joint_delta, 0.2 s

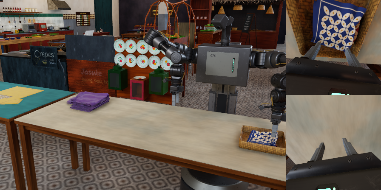R joints 119 28 -127 120 -58 11 87, 461 -221 152, 0 0 -100, -100 0 0, 59. L joints 106 45 -126 104 -64 5 -131, 501 363 75, -1 0 -100, -99 13 1, 80. Torso joints 715. Base. Camera 2003 256 689, -87 -40 -29, -42 91 0

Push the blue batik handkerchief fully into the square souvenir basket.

R499500500499500499500500 L470508526490490483488500 B500500500
